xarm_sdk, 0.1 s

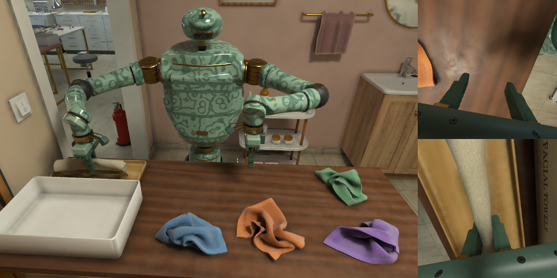R 489 -391 67, -7 0 -100, 100 0 -7, 16. L 460 205 100, 0 0 -100, -100 1 0, 60. Base. Camera 1302 100 686, -86 -5 -51, -6 100 0
right.set_servo_cartesian([489.1, -391.1, 66.6, -176.2, 0.0, 89.9])
right.set_gripper_position(127)
left.set_servo_cartesian([460.0, 204.6, 99.9, 179.9, 0.0, -90.4])
left.set_gripper_position(463)
base.move(0.0, 0.0, 0.0)

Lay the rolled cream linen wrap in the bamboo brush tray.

right.set_servo_cartesian([475.5, -390.9, 53.6, -170.2, -0.4, 89.9])
right.set_gripper_position(99)
left.set_servo_cartesian([459.9, 204.8, 99.9, 179.9, 0.1, -90.4])
